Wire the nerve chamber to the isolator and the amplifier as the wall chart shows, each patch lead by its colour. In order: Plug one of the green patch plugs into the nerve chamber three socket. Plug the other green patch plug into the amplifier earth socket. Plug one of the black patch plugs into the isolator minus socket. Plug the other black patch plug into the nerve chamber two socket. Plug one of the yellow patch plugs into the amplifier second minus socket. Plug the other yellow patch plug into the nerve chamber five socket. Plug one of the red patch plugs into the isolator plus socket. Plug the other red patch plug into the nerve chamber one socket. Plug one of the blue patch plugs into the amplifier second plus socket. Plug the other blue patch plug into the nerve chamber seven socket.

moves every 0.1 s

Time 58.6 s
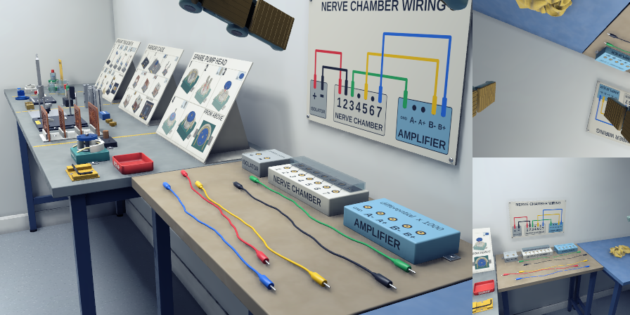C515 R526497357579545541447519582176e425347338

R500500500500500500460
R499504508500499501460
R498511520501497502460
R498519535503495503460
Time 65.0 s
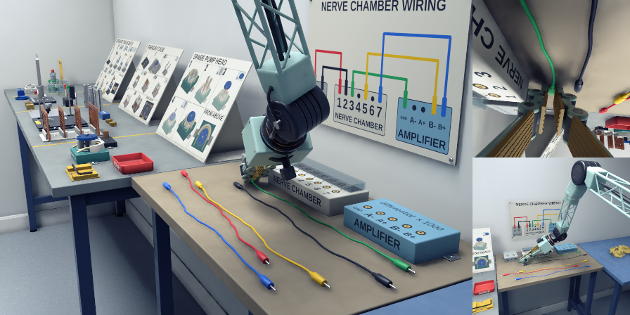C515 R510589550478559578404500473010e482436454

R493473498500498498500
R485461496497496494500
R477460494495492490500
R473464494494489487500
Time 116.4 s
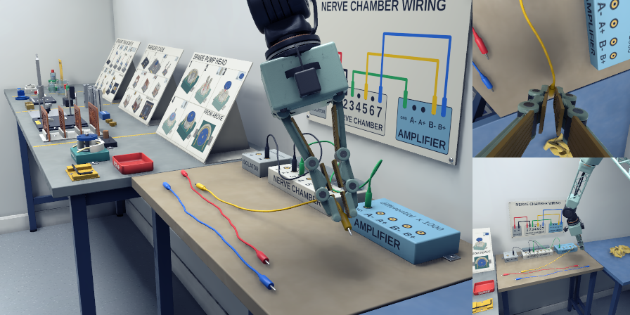C515 R541568440526591467596472501010e465391436

R512488506517511496500
R513489506517511497500
R513491507517511496500
R514491507517511496500
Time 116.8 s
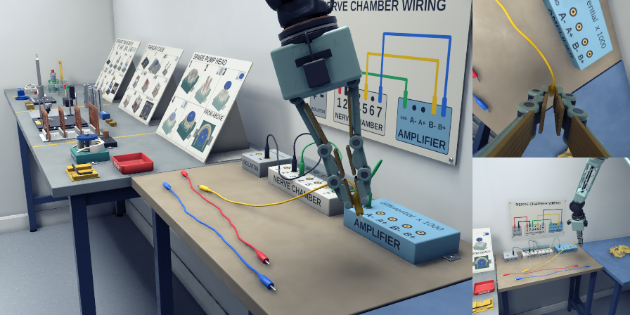C515 R546563443528595484593469478010e464385426

R513493508518511496500
R514495507517512496500
R514497508517512496500
R514497508517512496500
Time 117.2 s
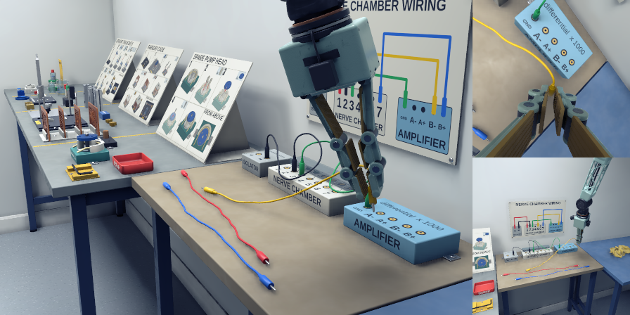C515 R552560446532595501585471455010e465382419

R514498509517512495500
R514499509517512495500
R513501510516512495500
R514501511516512495500
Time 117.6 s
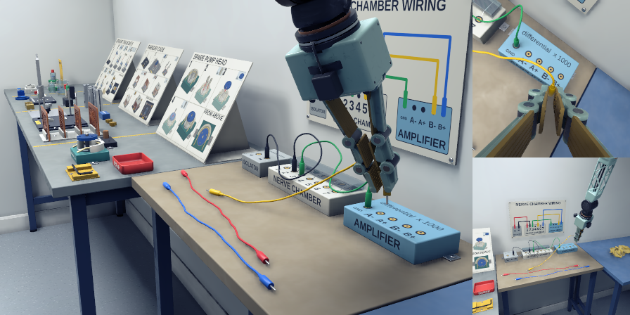C515 R558560450540590516573479435010e468382414

R514501512516512495500
R514501511515513495500
R514505512515513494500
R514509513515513494500
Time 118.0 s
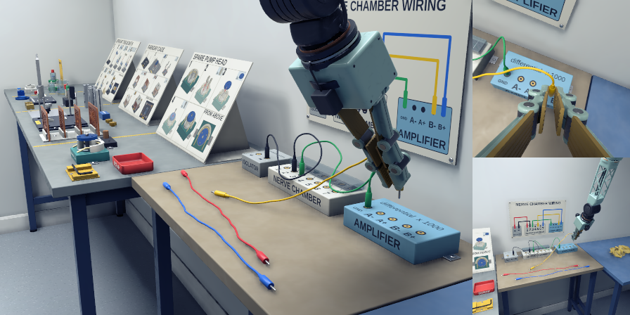C515 R564560455550583526558490419010e471386414

R513519511514513494500
R510527509512512495500
R506531506508508497500
R502527503
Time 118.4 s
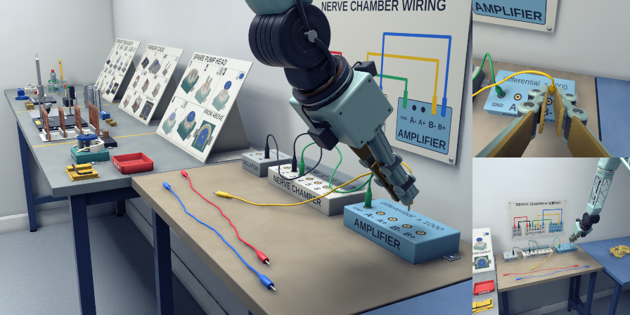C515 R569570458560575530544501410010e478397418

R499516501500500501500
hold
hold
R500499500500500500500
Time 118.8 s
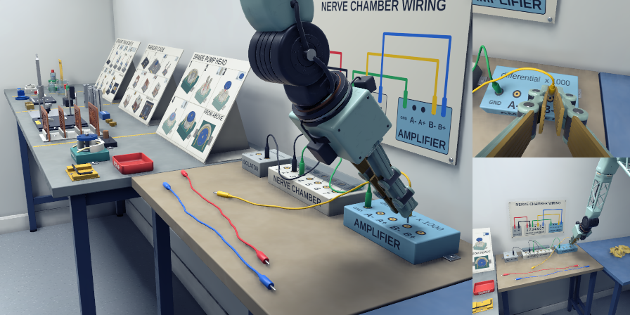C515 R569573459559575530544501410010e480400418

hold
hold
hold
R500503500
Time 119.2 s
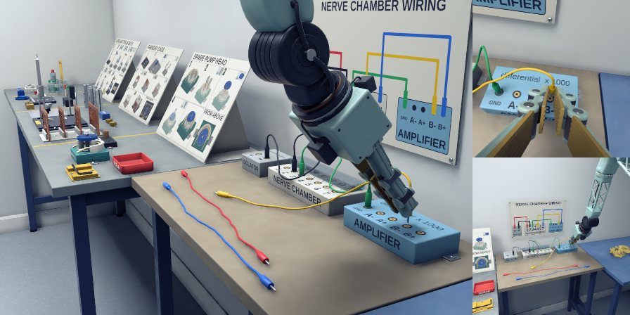C515 R569574459559575530544501410010e480400418

R499505500
R499506500
R499506500
R500508500
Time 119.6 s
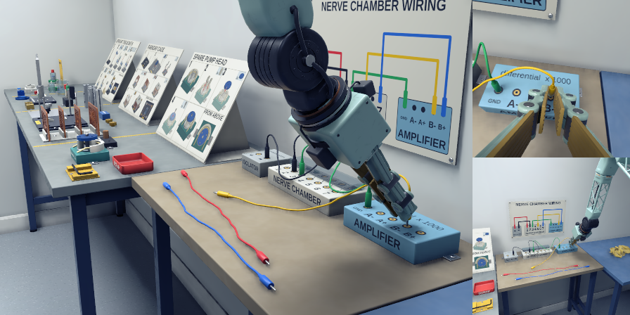C515 R569576459559575530544501410010e481401419

R500510500
R500511500
R500512500
R500514500
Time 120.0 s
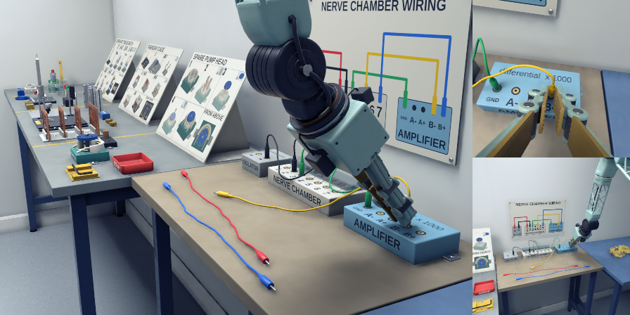C515 R569578459560574530544501410010e483404419

R501515500
R501512500
hold
R500506500
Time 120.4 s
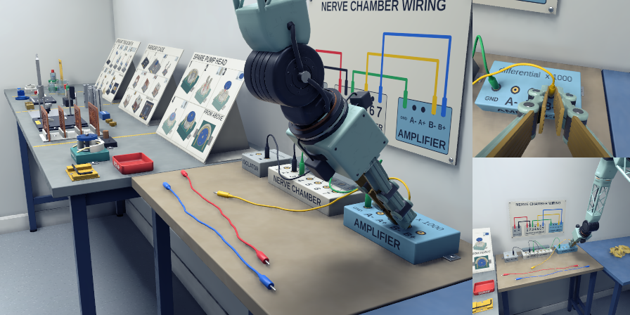C515 R569579459561573531544501410010e483405420

R500502500499500503500
R500500500
R500499500
hold
